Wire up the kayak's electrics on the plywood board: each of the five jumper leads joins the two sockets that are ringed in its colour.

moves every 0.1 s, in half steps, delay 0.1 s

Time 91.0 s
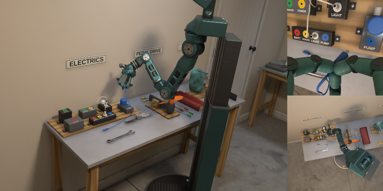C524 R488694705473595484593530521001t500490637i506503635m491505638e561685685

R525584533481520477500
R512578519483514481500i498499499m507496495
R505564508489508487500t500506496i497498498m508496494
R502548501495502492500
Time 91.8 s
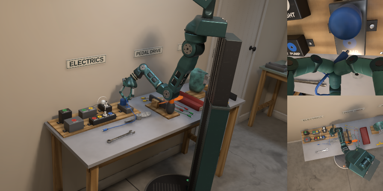C524 R493717711487595473599514505001t500490637i506503635m491505638e564685684

hold
hold
hold
R496518507499502502500t500506496i497498498m508496494
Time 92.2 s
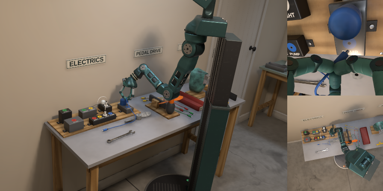C524 R493717711487595473599515505001t500490638i506503635m491505638e564685684

R494534510498502503500t500507495i496497497m509495493
R498532503
R502520497m510494493
R502514492
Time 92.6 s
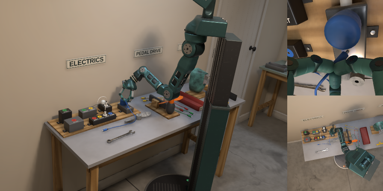C524 R493722712485595472599516504001t500490638i506503635m491505638e565686684

R503510490
R504508493
R502508497
R503510499
